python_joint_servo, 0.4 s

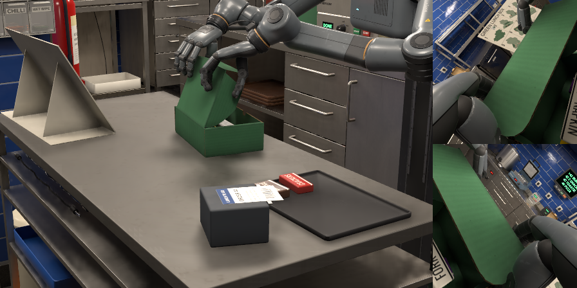R joints 32 49 -44 116 27 -56 31, 607 -101 1013, 26 0 -96, 82 53 23, 51, tips 16 13 124, 27 80 124, 6 80 125, -16 81 121. L joints 33 50 -47 118 23 -58 38, 597 97 1009, 25 2 -97, -85 48 -22, 51, tips 16 -12 124, 27 -80 125, 6 -80 124, -16 -81 121. Torso joints 728. Base. Camera 1140 1725 1404, -29 -91 -30, -95 31 -1
right.servo_j([0.553, 0.859, -0.765, 2.027, 0.473, -0.985, 0.537])
right.gripper.move(0.051)
right.move_thumb(0.016, 0.013, 0.124)
right.move_index(0.027, 0.080, 0.124)
right.move_middle(0.006, 0.080, 0.125)
right.move_ring(-0.016, 0.081, 0.121)
left.servo_j([0.572, 0.878, -0.826, 2.053, 0.406, -1.020, 0.661])
left.gripper.move(0.051)
left.move_thumb(0.016, -0.012, 0.124)
left.move_index(0.027, -0.080, 0.125)
left.move_middle(0.006, -0.080, 0.124)
left.move_ring(-0.016, -0.081, 0.121)
torso.move(0.728)
base.move(0.000, 0.000, 0.000)

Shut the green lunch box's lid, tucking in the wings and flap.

right.servo_j([0.273, 0.816, -0.765, 2.087, -0.035, -0.784, 0.645])
right.gripper.move(0.049)
right.move_thumb(0.018, 0.015, 0.124)
right.move_middle(0.006, 0.080, 0.124)
left.servo_j([0.302, 0.840, -0.845, 2.100, -0.136, -0.850, 0.799])
left.gripper.move(0.031)
left.move_thumb(0.017, -0.023, 0.123)
left.move_index(0.026, -0.072, 0.124)
left.move_middle(0.006, -0.077, 0.124)
left.move_ring(-0.015, -0.075, 0.121)
